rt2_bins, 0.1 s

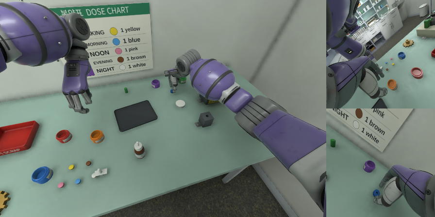R 680 -222 881, 0 0 -100, 100 0 0, 17, tips 15 24 125, 16 70 126, 6 44 74, -10 40 66. L 535 141 1000, 0 0 -100, 99 -17 0, 30, tips 15 -24 124, 24 -69 126, 6 -69 125, -10 -40 66. Base. Head -16 47. Camera 160 -22 1321, 65 -19 -73, -28 -96 0

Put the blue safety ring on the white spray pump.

0 128 128 124 128 128 128 208 128 128 128 128 128 128 128 128 128 128 128 128 128 128 128 128 128 128 175 128 128 128 128 128 128 128 128 128 128 128 128 128 128 128 128 128
